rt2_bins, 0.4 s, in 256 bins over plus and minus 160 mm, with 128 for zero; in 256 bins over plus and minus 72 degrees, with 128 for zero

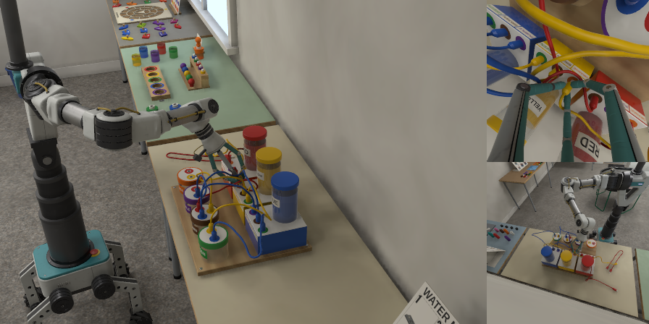R 591 -471 129, 42 -30 -86, 19 95 -24, 12, tips 0 -11 197, 11 7 197, -12 5 198. Base. Camera -43 -1940 1224, 34 77 -54, 91 -42 -3

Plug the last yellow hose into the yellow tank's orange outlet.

0 128 128 138 128 128 128 255 128 122 132 135 132 133 120 132 133 128 128 128
